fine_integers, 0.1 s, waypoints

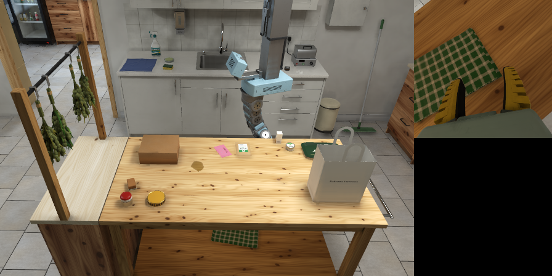R 437 304 399, 43 38 -82, 68 -73 1, 76. Base. Camera 1130 1779 2207, -29 -76 -58, -94 35 1
43685,30448,39863,-26141,-10342,-8327,7644,0,0,0

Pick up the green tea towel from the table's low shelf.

40047,35005,38863,-25677,-11190,-7997,7600,-8,6,1
